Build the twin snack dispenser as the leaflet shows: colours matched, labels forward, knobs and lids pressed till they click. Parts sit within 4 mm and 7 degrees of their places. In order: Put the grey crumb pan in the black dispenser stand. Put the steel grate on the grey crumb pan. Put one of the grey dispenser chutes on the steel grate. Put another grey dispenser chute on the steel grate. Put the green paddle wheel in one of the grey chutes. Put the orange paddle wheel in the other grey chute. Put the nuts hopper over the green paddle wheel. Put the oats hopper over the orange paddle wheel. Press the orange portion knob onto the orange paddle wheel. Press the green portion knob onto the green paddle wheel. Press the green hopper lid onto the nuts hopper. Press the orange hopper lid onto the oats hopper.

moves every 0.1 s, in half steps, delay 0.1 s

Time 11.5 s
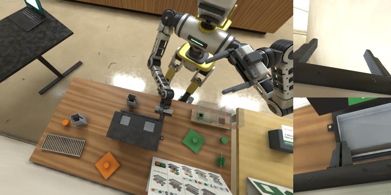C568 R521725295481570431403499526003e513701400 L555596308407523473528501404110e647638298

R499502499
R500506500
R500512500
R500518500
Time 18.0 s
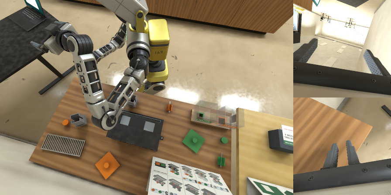C568 R379716380436570468452497588021e444704457 L401596358417523550449501414110e456638284

hold
hold
hold
hold
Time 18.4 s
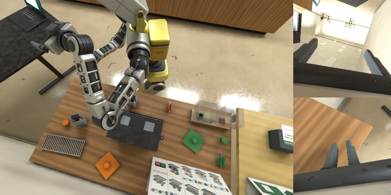C568 R379716379436570468452497588021e444704457 L401596358417523550449501414110e456638284

hold
R507496524500494500500 L479522513484506493500
R514494551499490499500 L459548524466512486500
R517492576499486499500 L442568533453516479500
R523490588499482499500 L435580526446516477491
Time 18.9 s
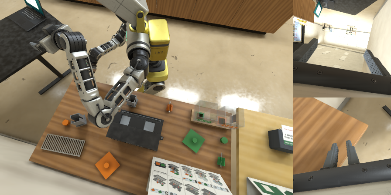C568 R381715385437570465449497586021e445705463 L397601361420533550445494417110e451637286

R526488593499480499500 L435588514442514476500
R526488593499480499500 L436590504441512475490
R527488595499482499500 L441594492442512473500
R527488595499482499500 L442596479442510473490
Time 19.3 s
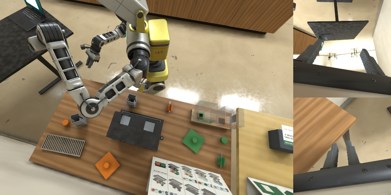C568 R386712404443570457438498578021e450703485 L383619364434565538433473431091e440634296

R528488593500482497500 L446596466443510475500
R528488590501484499500 L450594459446512475491
R526490579500486500500 L457594449449512475500
R520492559499488499500 L460592441452512475491e489490517
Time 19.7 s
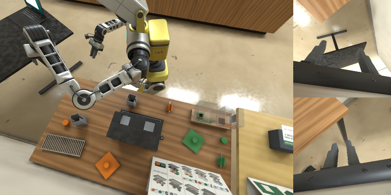C568 R393709426451571449428499569021e459693508 L370642357454589507420462454072e433632303

R511494534 L466590432456512476500e494492508
R503498511500498500500 L472584427460514477500
L477580421463514477500
L480576415465516479500
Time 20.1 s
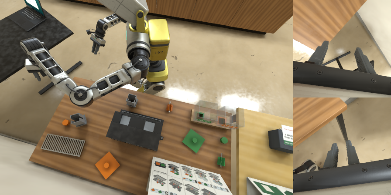C568 R395709432453570447425500566021e464685517 L363661342470594481410466474063e431632306

R500500500 L484572411467516479500
L490566405472516480500
L494562404475518480500
L497560404477518480500
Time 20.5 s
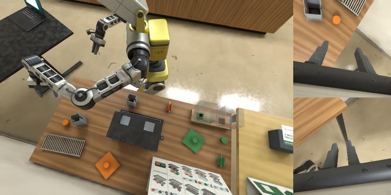C568 R395709432453570447425500566021e464685517 L360676322481591463403477492063e431636305

L500560404480518480500
L504562405483518483500
L508566409486516486500
L510570414487516487500
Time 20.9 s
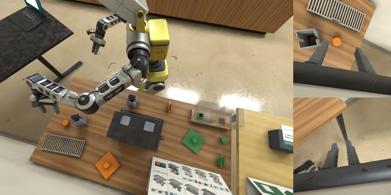C568 R395709432453571447425500566021e464685517 L361689302488587452401490508063e434640301

L510578422489514489500
L513584434491510492500
L513582450494506494500
L511570466496504499500
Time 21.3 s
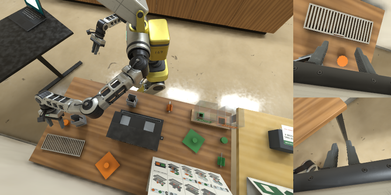C568 R395709432453571447425500566021e464685517 L363707286491584447401499517063e437647298

L507540482
hold
L500500500500500500500
hold
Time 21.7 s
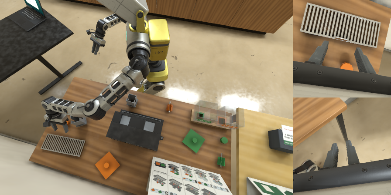C568 R395709432453571447425500566021e464685517 L364714283490584446402500518063e438651297

L499502499
L499516490
L497534480
L496546473
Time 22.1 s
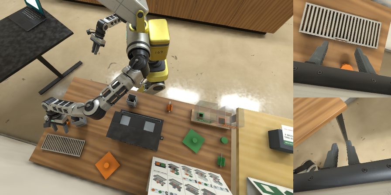C568 R395709432453570447425500566021e464685517 L364716281490584446402500518063e438651298

L496546470
L496542473
L496536476
L497528483
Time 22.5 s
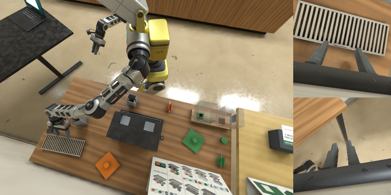C568 R395709432453571447425500566021e464685517 L363726275490584446402500518063e437656300

L497520489
L499512493
hold
hold
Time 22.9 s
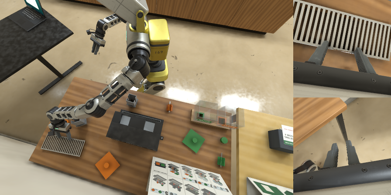C568 R395709432453571447425500566021e464685517 L363729273490584446402500518063e436658302

L500498500500500500465
hold
hold
hold
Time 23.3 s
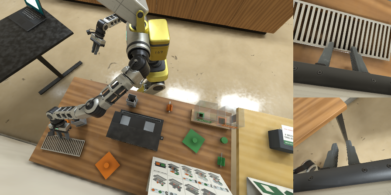C568 R395709432453571447425500566021e464685517 L363729273490584446402500518039e436658302

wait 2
R494478500 L499470501501502499500
R490456501 L499440504
R486434500 L499416516500508500500
R483422500 L499410533500516500500
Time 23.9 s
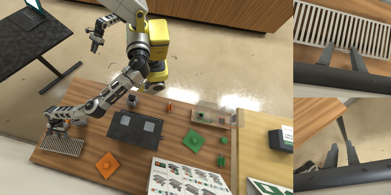C568 R394704432453570447425500566021e462684517 L362723273490584447402501519039e437655300

R482414501 L499412552500526500500
R482416501 L500418571500530500500
R486428500 L502422581500530500500
R489446500 L502424583500528500500
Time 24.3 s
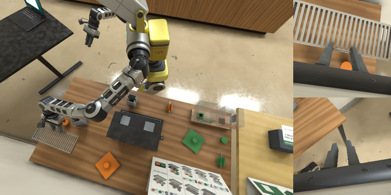C568 R391689432453571447425500566021e452680516 L362708282483584449405501533039e441647294

R494470500 L504428586500526500500
L507430586499524501500
R500498500 L507428586499526501500
L506428588499526501500
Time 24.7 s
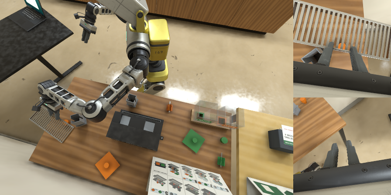C568 R389679432453571447425500566021e447677514 L364690302472584454415500553039e442641292

L507428589499526501500
L509430585500526500500
L509438574500524500500
L507452558500520500500
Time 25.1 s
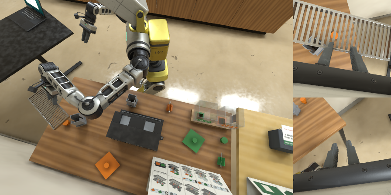C568 R389679432453571447425500566021e447677514 L365675320463584460427500568039e440635295

L503472534
L501490513
hold
hold
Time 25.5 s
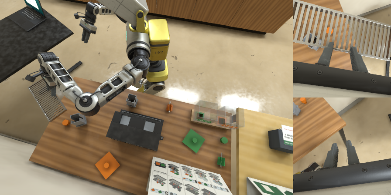C568 R389679432453571447425500566021e447677514 L366669328460584464433500574039e438632297

L500498500499500501500 B500500502
B499500506
B499500513
B499500520
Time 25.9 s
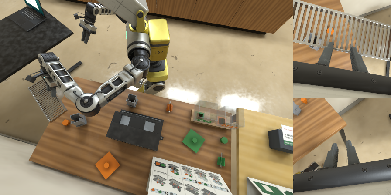C568 R389679431454571446424500565021e446677514 L367669327460584463432501574039e439632297

L500498497 B498500527
B498500534
R501500499 B497500541
B497500547
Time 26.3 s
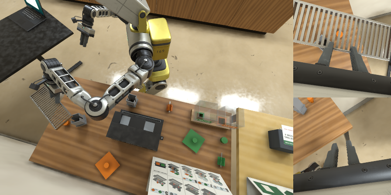C568 R388679423458571443420500559021e439677510 L374669317463584460427501569039e449632292

B497500552
L503498500 B497500558
B496500563
R501498499500498500500 B496499568
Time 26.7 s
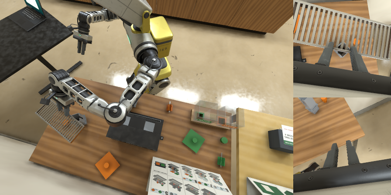C568 R388679403469571437410500544021e425678499 L393669297471584454416501555039e468632286

L501498499 B495499572
R499500499 B495500575
B495500578
B495500581
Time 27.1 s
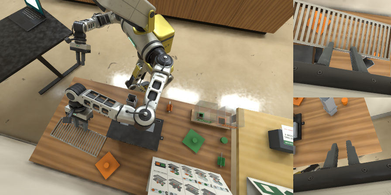C568 R393679379484571431403500523021e409678482 L422669277481584449406500535039e496632282

B495499584
B495499585
B495499586
B495500586
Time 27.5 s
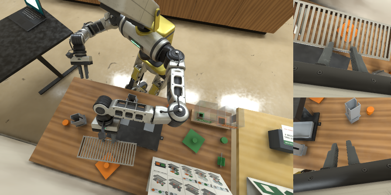C568 R405679354501571429400500498021e395678458 L458669262494584446401500511039e529632286

B495500586
B495500584
B495500583
B495500581
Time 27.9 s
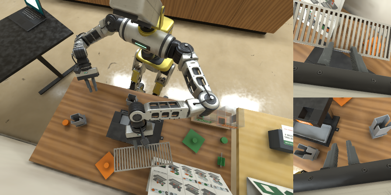C568 R421679335517571431403500476021e387678430 L493669256506584446401500489039e560632297

B495499579
B495499576
B495500572
R499500501 B496500568
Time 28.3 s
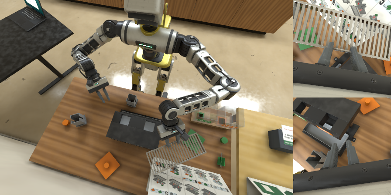C568 R444679317534571438413500452021e387678403 L534669261520584450407500463039e586632315

B496500563
B497500558
B497500553
B497500547
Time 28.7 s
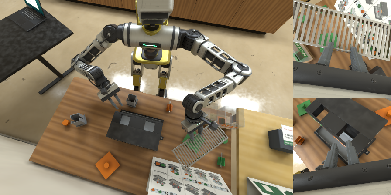C568 R463679309545571445423500436021e391678383 L562669270529584454415500447039e603632333

L497498500 B497500541
L497498500 B498500534
R499500501 B499500527
B499500520
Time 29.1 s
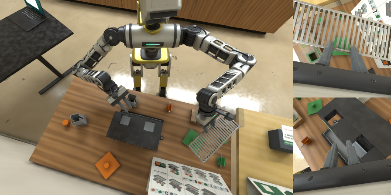C568 R474679306550571450430500429021e396678369 L577669277534584458421500438039e613632347

B499500514
R497500500500502500500 L497498500
R497500500 B497500496
B491500479
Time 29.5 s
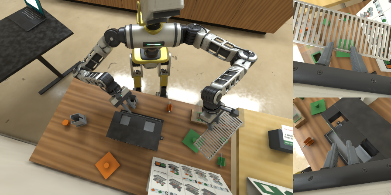C568 R479679305552571452433500426021e398677365 L583669280536584459424500435039e615632352

L497496500 B483500461
R497498503 L496496501 B476501446
L496496501499502499500 B472501438
B472502435
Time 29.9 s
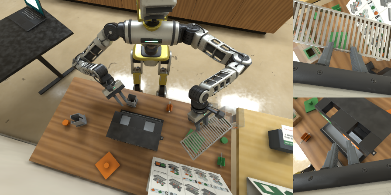C568 R467679315547571447425500433021e393677383 L568669280531584456418501443039e608632347

L500498500 B474502439
R500500500 B478501449
B485500465
L503498500 B493500483
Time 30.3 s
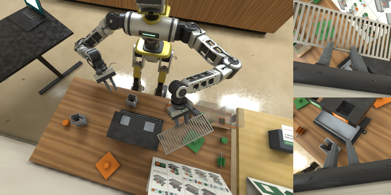C568 R451679335537571440415500448021e390677415 L543669282523584451409501459039e595632342

R503502497 L504500499
hold
R501500499
hold
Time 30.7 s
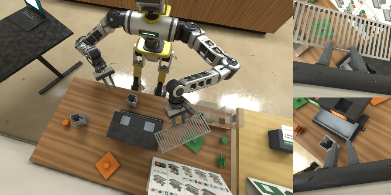C568 R449679338535571439413500450021e390677420 L540669283521584450408501462039e593632341

hold
L494504528500506500500
L490510558501512499500
L487514583503518497500
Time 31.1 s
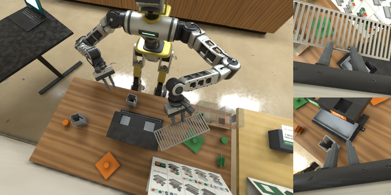C568 R449679338535571439413500450021e390677420 L539669285520584450407501463039e594632342

L485516595506522497500
L483520602507524496500
L485524603508524494500
L482532600511524494500
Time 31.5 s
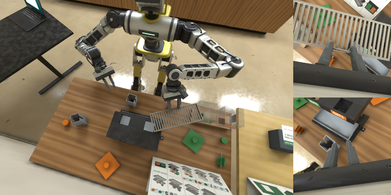C568 R449679338535571439413500450021e390677420 L536673307514586450402504480039e599634344

L480538593511522494500
L479544575510520496500
L476552555507516496500
L473560530504514496500
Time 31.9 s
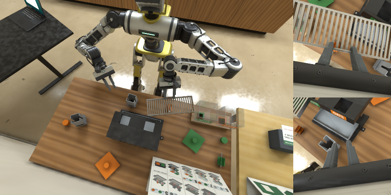C568 R449679338535571439413500450021e390677420 L532682325509589455400509496039e599636344

L469568509501510496500
L460574486499508499500
L453578470496508501500
L445574456494508503500e456530482
